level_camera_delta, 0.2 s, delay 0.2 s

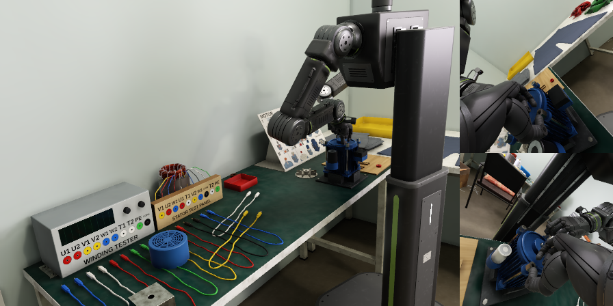R 434 445 1586, 1 99 -11, 15 -11 -98, 8, tips 15 25 90, 15 55 91, 5 37 62, -8 34 55, -18 33 50. L 438 445 1456, 6 99 8, -61 10 -78, 9, tips 14 -24 90, 15 -55 91, 5 -36 62, -8 -34 55, -18 -33 49. Base. Camera 627, -2 29 96, 100 8 0

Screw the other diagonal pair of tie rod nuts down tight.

R501514501t500499500i500500501m499500500r499500500l500500500 L498513500500501500500t500501501i500500501m500500500r500500500l499500499 B500500500
